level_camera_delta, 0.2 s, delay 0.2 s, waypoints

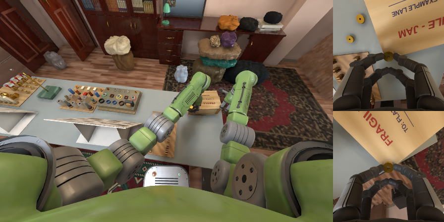R 401 647 427, 0 100 0, 63 0 78, 17, tips 17 -16 147, 18 16 146, -18 5 143, -18 -5 143. L 169 647 414, 0 100 0, 96 0 -29, 17, tips 19 16 146, 18 -17 146, -18 -4 144, -18 6 144. Base. Camera 757, 0 85 52, 100 0 0

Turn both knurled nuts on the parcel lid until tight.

R499500499500513500486t501524488i499465481m500476485r500523486 L495500502500538500486t499477489i500531484m500525484r500475485 B501500500
